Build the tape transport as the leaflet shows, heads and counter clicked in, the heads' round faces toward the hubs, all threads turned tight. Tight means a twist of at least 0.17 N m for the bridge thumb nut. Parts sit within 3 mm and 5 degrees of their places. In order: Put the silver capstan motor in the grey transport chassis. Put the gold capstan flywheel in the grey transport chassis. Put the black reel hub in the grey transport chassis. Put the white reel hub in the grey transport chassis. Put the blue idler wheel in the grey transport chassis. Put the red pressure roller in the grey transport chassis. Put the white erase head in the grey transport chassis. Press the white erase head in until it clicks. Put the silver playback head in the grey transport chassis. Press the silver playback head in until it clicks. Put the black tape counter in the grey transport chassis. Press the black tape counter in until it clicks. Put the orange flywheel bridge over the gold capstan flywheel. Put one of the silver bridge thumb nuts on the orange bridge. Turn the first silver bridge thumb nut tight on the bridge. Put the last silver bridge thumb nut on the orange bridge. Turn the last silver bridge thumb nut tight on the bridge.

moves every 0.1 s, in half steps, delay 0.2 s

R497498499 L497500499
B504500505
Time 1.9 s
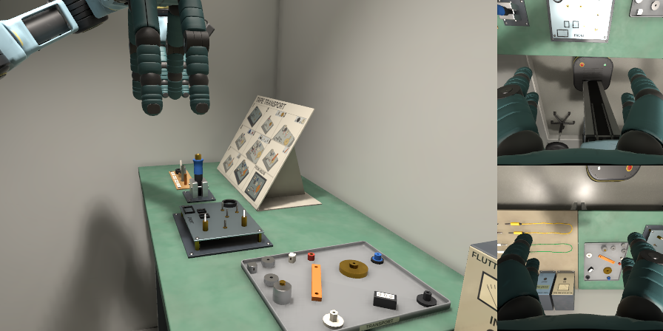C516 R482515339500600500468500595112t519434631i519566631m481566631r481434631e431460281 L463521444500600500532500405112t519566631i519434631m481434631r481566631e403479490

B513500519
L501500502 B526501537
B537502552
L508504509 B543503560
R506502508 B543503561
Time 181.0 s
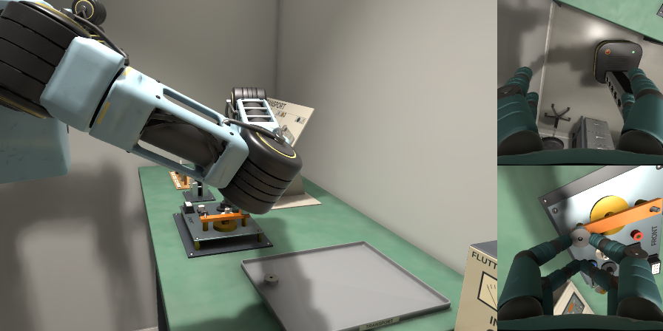C516 R502583446499600505400499506017t517484630i519517631m481505626r481495626e505541368 L402533507500600500557500418112t519566631i519434631m481434631r481566631e334513498

R499496496500510500500
R499496496500510500500
R499496496500510500500
R499496496500514500500t502532481i500452459
R502496496500520500500
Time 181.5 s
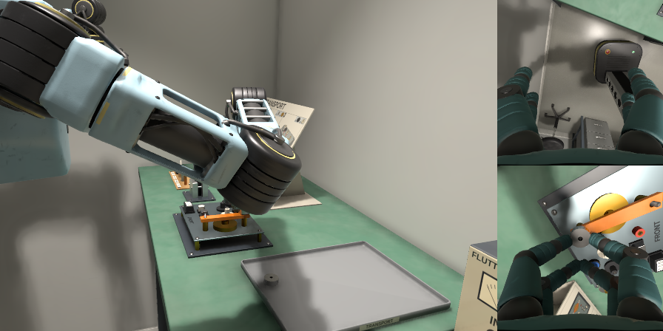C516 R502583446500600504401499512017t517484630i519517631m481505626r481495626e504542368 L402533507500600500557500418112t519566631i519434631m481434631r481566631e334513498

R502496496500520500500
R501496494500518500500
R499496496502514499500
R501496497501512497500
R501498497499512498500
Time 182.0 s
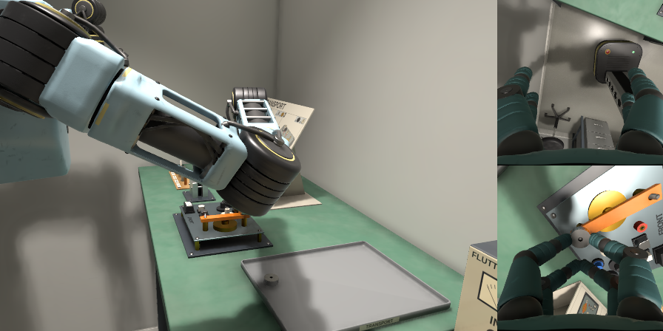C516 R503583446500600504403499523017t518484630i519517631m481505626r481495626e504542368 L402533507500600500557500418112t519566631i519434631m481434631r481566631e334513498

R501496497500512500500
R501496497500514500500
R501496497500518500500
R501498497500520500500
hold
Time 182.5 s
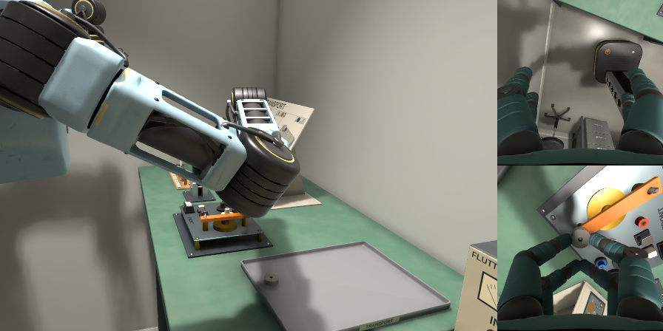C516 R503583446500600505405499530017t518484630i519517631m481505626r481495626e504542368 L402533507500600500557500418112t519566631i519434631m481434631r481566631e334513498

R499498498500498500500
hold
hold
hold
hold
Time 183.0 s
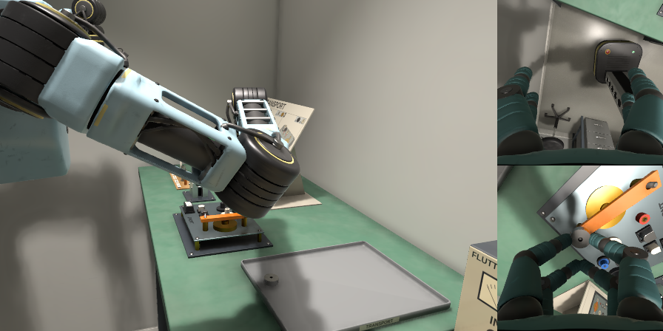C516 R504583446501600505406499534017t518484630i519517631m481505626r481495626e504543368 L402533507500600500557500418112t519566631i519434631m481434631r481566631e334512498

Rt500526487i499459472m500472479r500527479
Rt500509497i500484494m500490495r500510495
Rt500499500i500501500m500501500r500499500
Rt500497500i500503500m500503500r500497500
Rt500496500i500505500m500504500r500496500
Rt500494500i500506500m500512502r500488502
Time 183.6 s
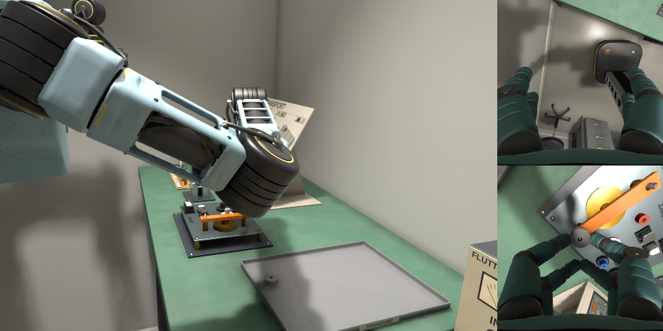C516 R503582446501600505406499533021t518482630i519519631m481507627r481494627e504542368 L402533507500600500557500418112t519566631i519434631m481434631r481566631e334512498

Rt501494500i500504500m500513503r500487503
Rt501498501m500512503r500488504
Rm500508502r500492503
hold
Rm500503501
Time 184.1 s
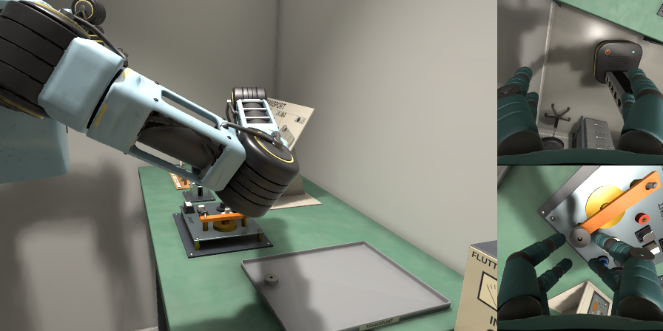C516 R503582446501600505406499534033t519475631i519524631m481520630r481480630e504542368 L402533507500600500557500418112t519566631i519434631m481434631r481566631e334512498

Rr500498500
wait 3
Rt500507500i500494500m500494500r500506500
R499498496t500504499i500494499m500494499r500506499
Rt500516494i500476491m500477491r500523491
Rt500505500i500495500m500495500r500505500
R498498497t500498501i500502501m500498502r500502502
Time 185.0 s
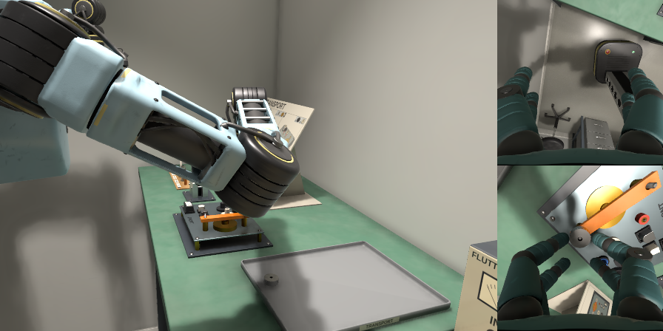C516 R503582446501600505406499534024t519480631i519521631m481520631r481480631e504542368 L402533507500600500557500418112t519566631i519434631m481434631r481566631e334512498

R498498497t500505498i500490497m500498500r500502500
Rt500519490i500469484m500476486r500524486
Rt500531482i500455468m500461469r500539469
Rt500533480i500454463m500465469r500535469
R501498497500506500500i500453463m500466470r500535470
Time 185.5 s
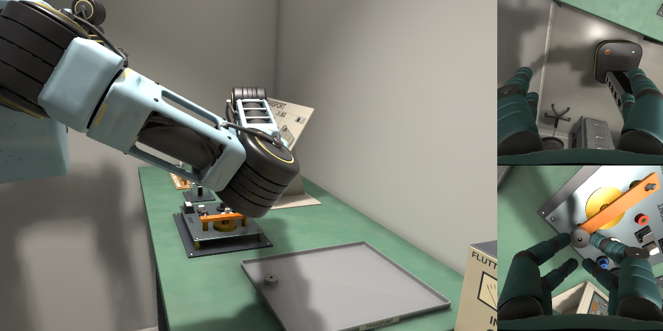C516 R503582446501600505406499534019t519482630i519518631m481506627r481493627e504543368 L402533507500600500557500418112t519566631i519434631m481434631r481566631e334512498

R501498497500512500500
R502498496500518500500
R502498496500522500500
R502498496500522500500
R502498496500522500500
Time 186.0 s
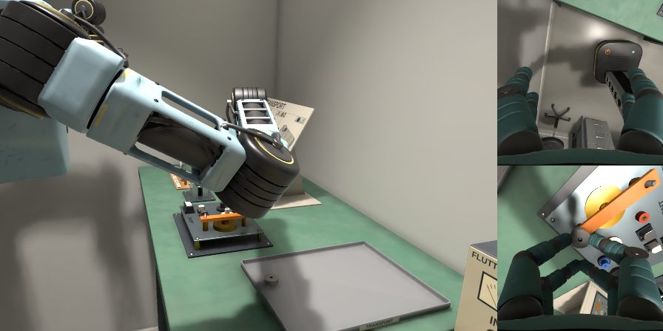C516 R504583445501600505408499538017t519484629i519517630m481505626r481495626e504543368 L402533507500600500557500418112t519566631i519434631m481434631r481566631e334513498

R502498496500518500500
R501498497500514500500
R501498497500510500500
R499498496500510500500
hold
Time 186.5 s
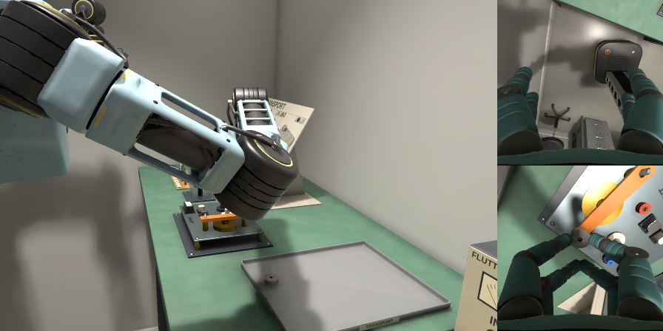C516 R504583445501600504413499550017t518483629i519517630m481505626r481495626e503543368 L402533507500600500557500418112t519566631i519434631m481434631r481566631e334512498

R498498494501508497500
R498498494499508498500
R498498494500508500500
R498498494500508500500
R498498494500508500500
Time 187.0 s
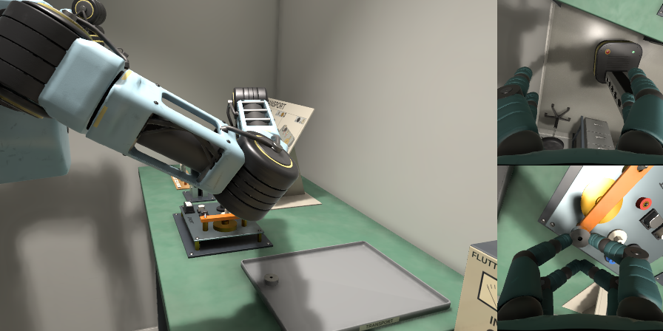C516 R504583445502600504416499554017t518484629i519517630m481505626r481495626e503544368 L402533507500600500557500418112t519566631i519434631m481434631r481566631e334513498

R498498494500508500500
R498498494500508500500
R498498494500508500500
R498498494500508500500
R498498494500510500500
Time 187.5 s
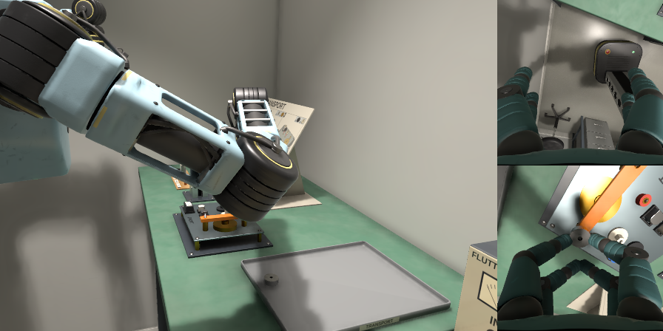C516 R505583445502600504419499558017t518484629i519517630m481505626r481495626e503544368 L402533507500600500557500418112t519566631i519434631m481434631r481566631e334513498

hold
R498498494500508500500
R498498494500508500500
R498498497500498500500
hold
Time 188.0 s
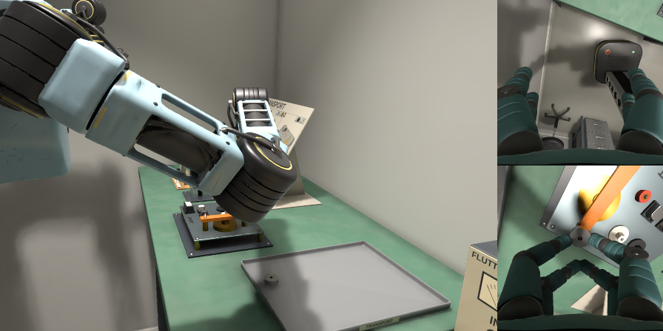C516 R505583445502600505422499562017t518484629i519517630m481505626r481495626e503544367 L402533507500600500557500418112t519566631i519434631m481434631r481566631e334513498

Ri499453462
hold
hold
R499498496
hold
hold
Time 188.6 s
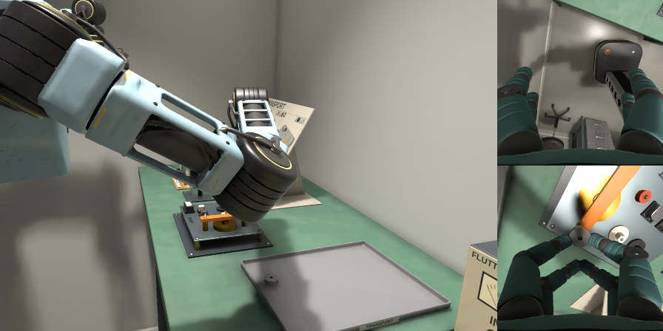C516 R505583445502600505421499561017t518484629i519517630m481505626r481495626e503544368 L402533507500600500557500418112t519566631i519434631m481434631r481566631e334513498

hold
Rt501522490i499465479m500475483r500525483
Rt500505498i500491497m500494497r500506497
Rt500498500i500501500m500502500r500498500
Rt500497500i500503500m500505500r500496500
Rt500495500i500505500m500509501r500491501
Rt500493501i500505500m500513503r500487503
Rt501495501m500513503r500487503
Rt501499501i500502500m500510503r500490503
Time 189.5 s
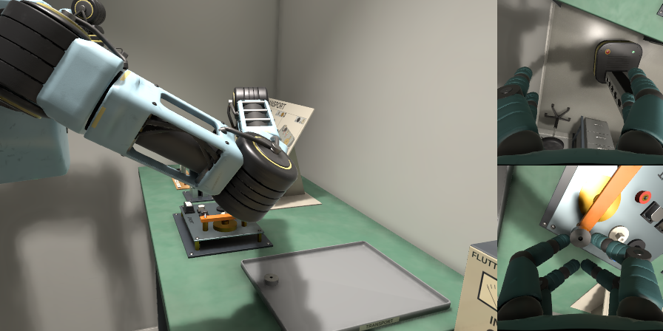C516 R505582445502600504421499561025t518480629i519521631m481510627r481491627e503544368 L402533507500600500557500418112t519566631i519434631m481434631r481566631e334512498

Rm500506502r500493502
Rr500497501
Rt500500501
Rm500501500r500499500
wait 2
R499490498t500499499m500501500r500499500
R498480497e510484501
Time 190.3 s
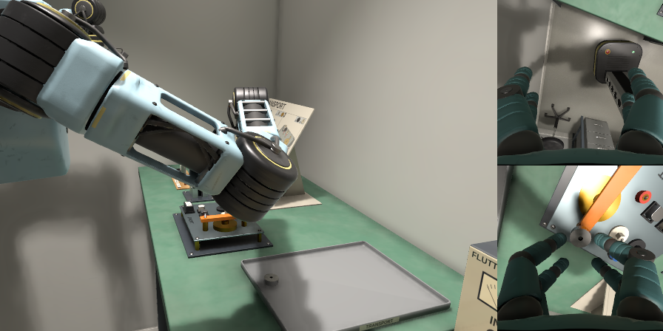C516 R505582445502600504421499562032t519476632i519524631m481524631r481476631e503544368 L402533507500600500557500418112t519566631i519434631m481434631r481566631e334512498

R499468491502492499500e518472495
R500462486502480499500e520470487
R501468473503458498500
R500480461505436497500
R500490447508412497500
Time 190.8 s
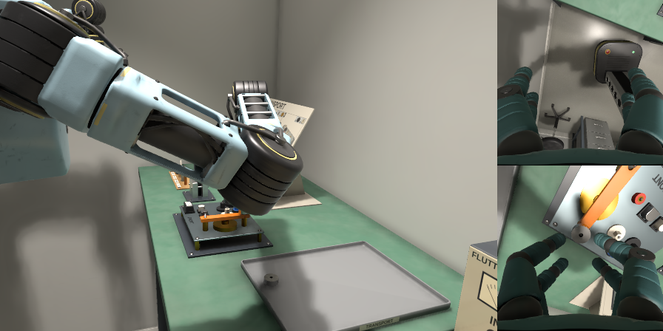C516 R505578444502600505419499558033t519475631i519524631m481524631r481476631e505541367 L402533507500600500557500418112t519566631i519434631m481434631r481566631e334512498

R500496432508392497500
R501498422509380499500
R500498413510372501500
R502498410511368502500
R502498407511366505500
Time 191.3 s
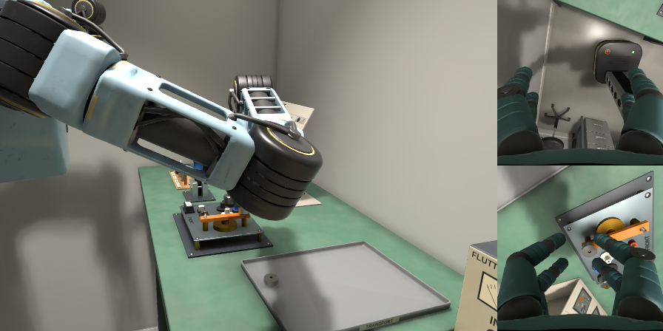C516 R505576434500599511400500502033t519475631i519524631m481524631r481476631e509538353 L402533507500600500557500418112t519566631i519434631m481434631r481566631e334512498

R506498405509366506500
R508500401507366507500
R512506400506366508500
R513514402504368509500
R515530408502376511500
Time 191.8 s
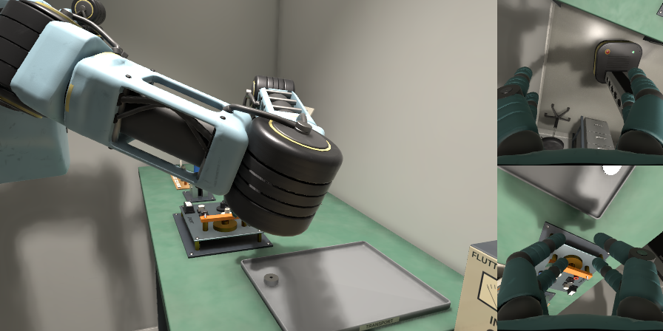C516 R506576416486598511439500421033t519475631i519524631m481524631r481476631e509533334 L402533507500600500557500418112t519566631i519434631m481434631r481566631e334512498

R516544417499390510500
R514554431498410508500
R511554449499432506500
R507546467499456503500
R502532482
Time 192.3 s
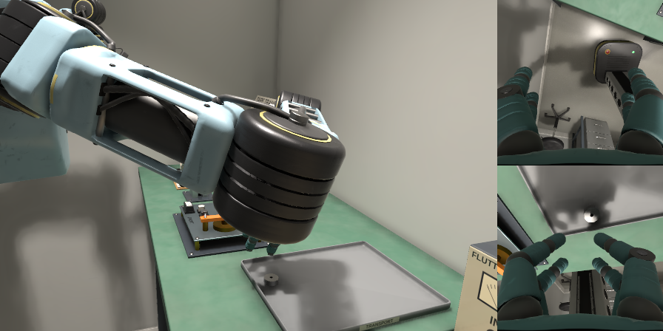C516 R508582398476597496516500401033t519475631i519524631m481524631r481476631e507530325 L402533507500600500557500418112t519566631i519434631m481434631r481566631e334512498

R500518493500490500500
R501508497
hold
hold
hold
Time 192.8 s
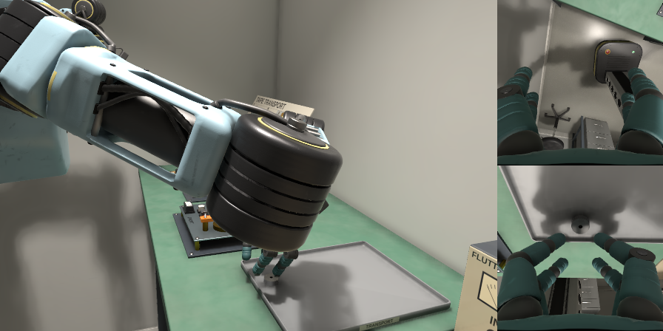C516 R509589393476597491535500406033t519475631i519524631m481524631r481476631e506531324 L402533507500600500557500418112t519566631i519434631m481434631r481566631e334512498

R499504498
R501512497
R501522497
R501532497
R501530497
R499526498
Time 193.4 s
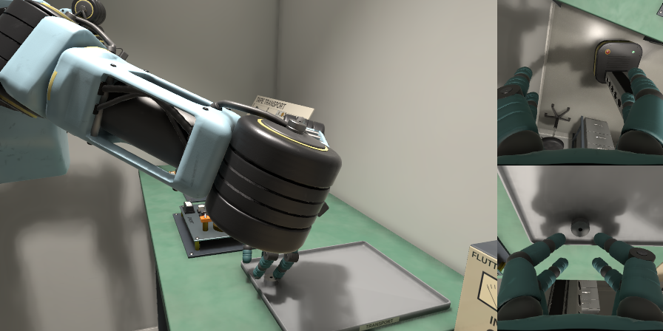C516 R510590393476597491535500406033t519475631i519524631m481524631r481476631e506532324 L402533507500600500557500418112t519566631i519434631m481434631r481566631e334512498

hold
hold
hold
hold
Rt500504500i500495500m500495500r500505500
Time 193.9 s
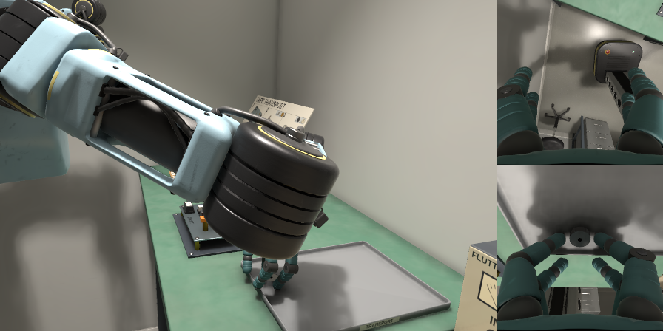C516 R510595393476597491535500406033t519475631i519524631m481524631r481476631e505533324 L402533507500600500557500418112t519566631i519434631m481434631r481566631e334512498

hold
Rm500495500
Rt500504500i500495500m500495500r500505500
Ri500495500m500495500r500505500
Rt500504500m500495500
Rt500499500i500501500m500495500r500505500
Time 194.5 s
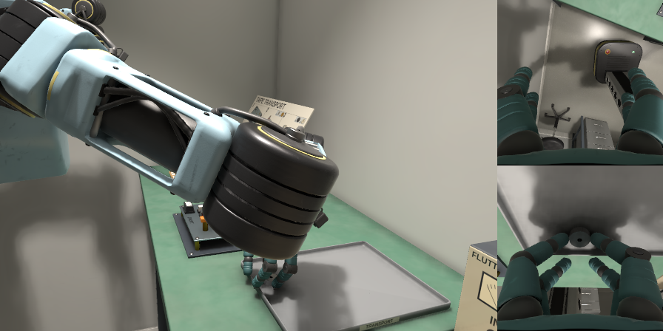C516 R510595393476597491535500406024t519479631i519520631m481519631r481481631e505533324 L402533507500600500557500418112t519566631i519434631m481434631r481566631e334512498

Rm500495500r500504500
Rm500495500r500504500
Rm500495500r500505500
Rm500495500
Rm500495500r500505500
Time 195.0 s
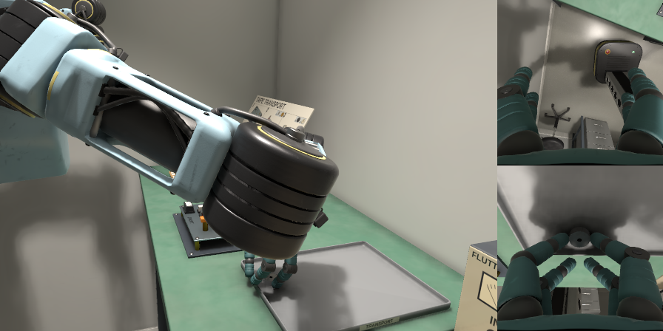C516 R510595393476597491535500406024t519479631i519520631m481512631r481487631e505533324 L402533507500600500557500418112t519566631i519434631m481434631r481566631e334512498

Rm500495500r500505500
Rr500505500
Rt500502500i500496499m500497499r500503499
Rt500506499i500490497m500491496r500508496
Rt500504501i500495500m500498500r500503500
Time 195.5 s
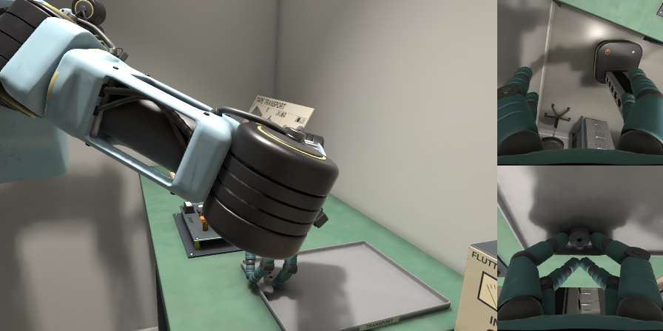C516 R510595393476597491535500406024t519479631i519520631m481506632r481492631e505533324 L402533507500600500557500418112t519566631i519434631m481434631r481566631e334512498

Rt500502499i500496499m500495498r500505498
Rt500505498i500491497m500489495r500511495
Rt500509496i500485494m500484492r500516492
R499498498
R499488498m500484492
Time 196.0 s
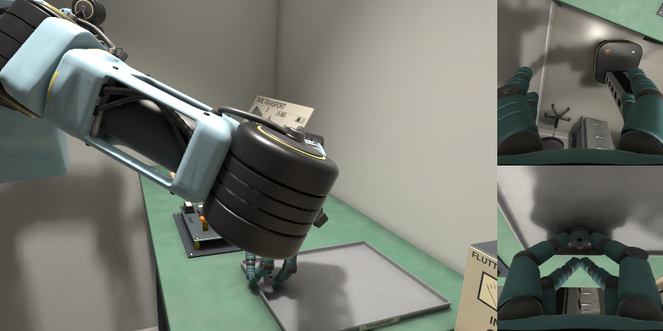C516 R510595393476597491535500406021t519481631i519518631m481506632r481494631e505533324 L402533507500600500557500418112t519566631i519434631m481434631r481566631e334512498

R499474498500498500500
R496448501500492500500
R493424504500480500500
R487408513500460500500
R480408521500438500500
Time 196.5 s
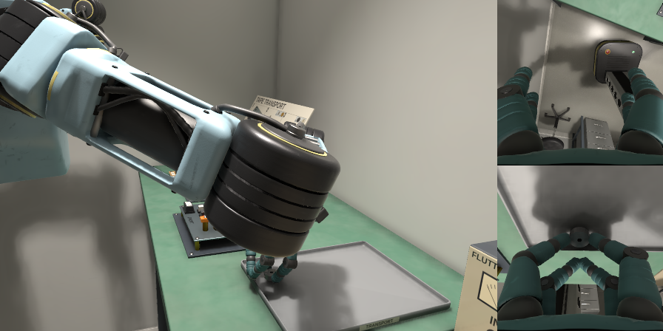C516 R510592393476597491536500407019t519482630i519517631m481505631r481494631e506532324 L402533507500600500557500418112t519566631i519434631m481434631r481566631e334512498

R474426529498414501500e532466558
R470448537498394501500e535452570
R469470543498382501500e535442580
R466486547500374500500e527446580
R467496548500372500500e520452580
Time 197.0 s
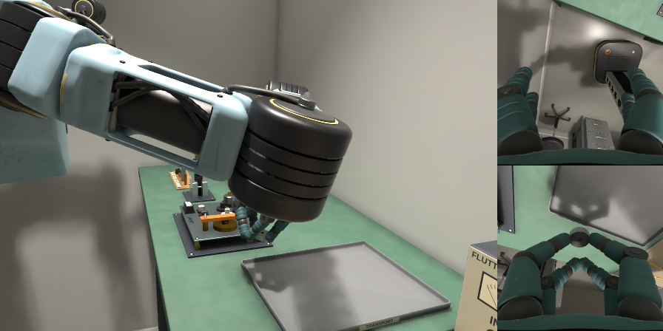C516 R506576398483597481573500432019t519482630i519517631m481505631r481494631e511527332 L402533507500600500557500418112t519566631i519434631m481434631r481566631e334512499

R470498552500370500500e514464578
R469498554500370500500e510462575
R467498558500370500500e504466574
R466500561500370500500e501470569
R466500564501370502500
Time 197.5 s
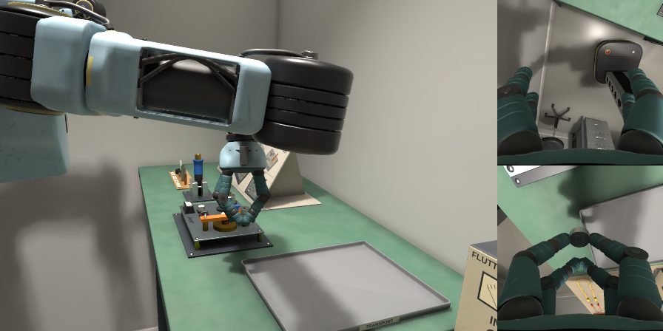C516 R500574408504597474599500515019t519482630i519517631m481505631r481494631e515518348 L402533507500600500557500418112t519566631i519434631m481434631r481566631e334512498

R463500566501370502500
R461498567501370502500
R459498568500370500500
R458500567500374500500
R461504560500388500500
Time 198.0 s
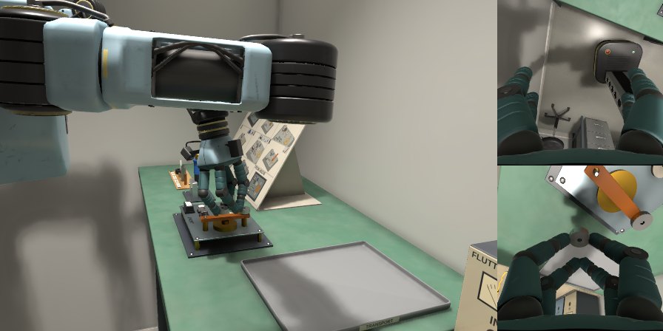C516 R494574422523597487549500587019t519482630i519517631m481505631r481494631e515513361 L402533507500600500557500418112t519566631i519434631m481434631r481566631e334513499

R466508550501406502500
R473514535501430502500
R481516522501452502500
R491512511
R495508503500488500500
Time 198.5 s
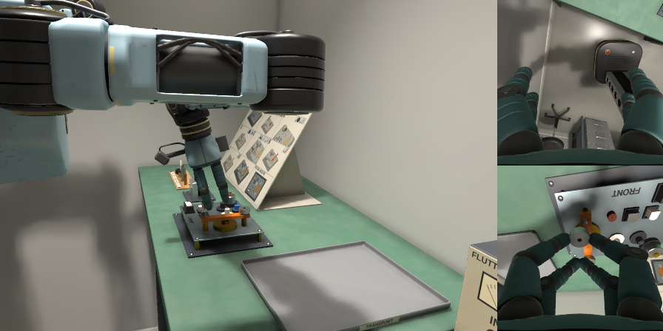C516 R486575435525597505476501597019t519482630i519517631m481505631r481494631e513512368 L402533507500600500557500418112t519566631i519434631m481434631r481566631e334513499

hold
hold
hold
hold
hold
hold
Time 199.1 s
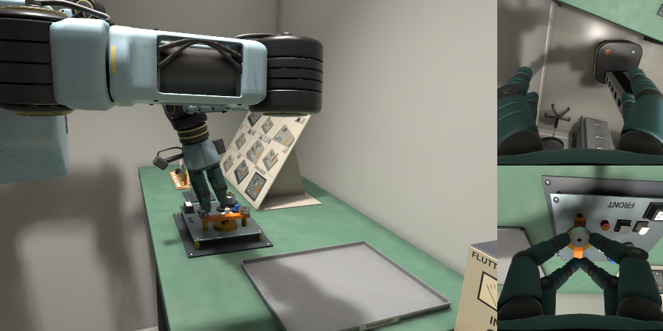C516 R485577436525597508465501594019t519482630i519517631m481505631r481494631e513512369 L402533507500600500557500418112t519566631i519434631m481434631r481566631e334513499

R499498496
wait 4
R501500497504500499500
R501500497506500498500
R501502497
R499506498
R499508498
R499510498
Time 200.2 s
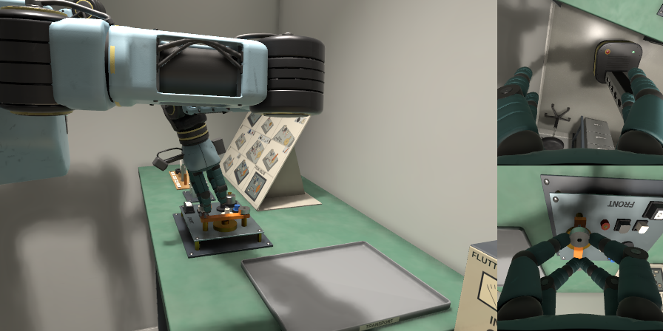C516 R485577436525596510465499594019t519482630i519517631m481505631r481494631e513512368 L402533507500600500557500418112t519566631i519434631m481434631r481566631e334513499

R501510497
R501510497
R501512497
R499512498
R498512497
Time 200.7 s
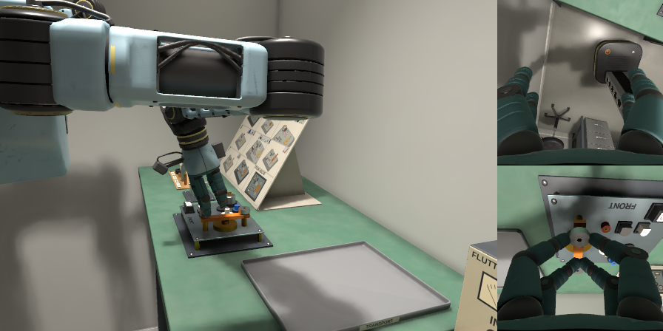C516 R485579436525596511465499594019t519482630i519517631m481505631r481494631e513513368 L402533507500600500557500418112t519566631i519434631m481434631r481566631e334513499

R499510498
R501500497
hold
R501498497
hold
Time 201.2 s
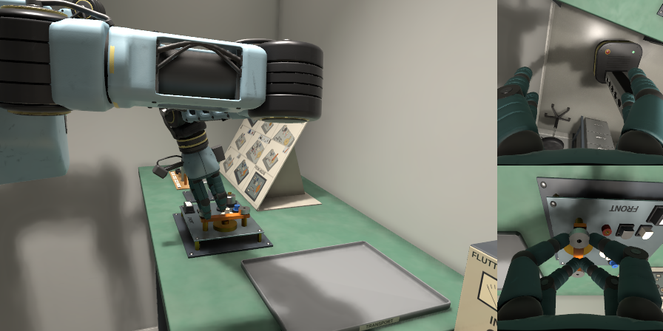C516 R485581436525596511465499594019t519481630i519517631m481505631r481494631e513514368 L402533507500600500557500418112t519566631i519434631m481434631r481566631e334513499

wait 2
R501500497500502500500
R499500496500516500500t500512496i500480491m500479488r500521488
R501500494500536500500t500513495i500478490m500477486r500522487
R501500490500568500500r500523487
R500500486500596500500t500514495
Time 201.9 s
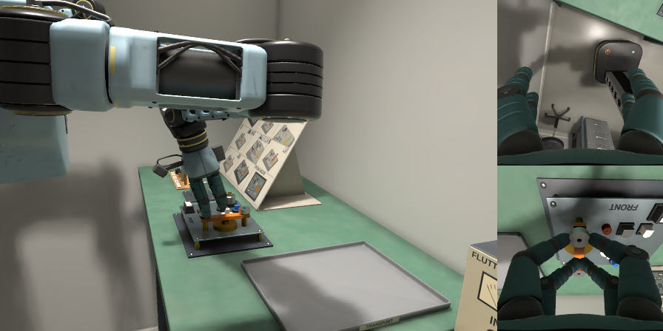C516 R485581436525596510469499595019t519481630i519517630m481505631r481494631e513514368 L402533507500600500557500418112t519566631i519434631m481434631r481566631e334513499

R498500482502624499500
R495500482502642499500
R491500482501652497500e487520528
R489500483499656498500e490510524
R484500487499658498500e493510514
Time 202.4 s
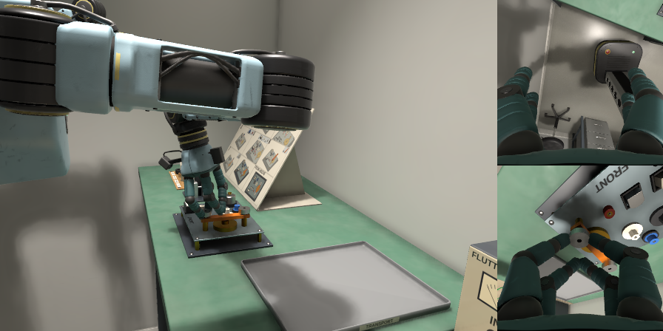C516 R485581433525596490543498590019t519482630i519517630m481505631r481494631e511518373 L402533507500600500557500418112t519566631i519434631m481434631r481566631e334513499

R483500490500658500500
R481500493500658500500
R479500497500658500500
R479500502499660498500
R480500506499660498500
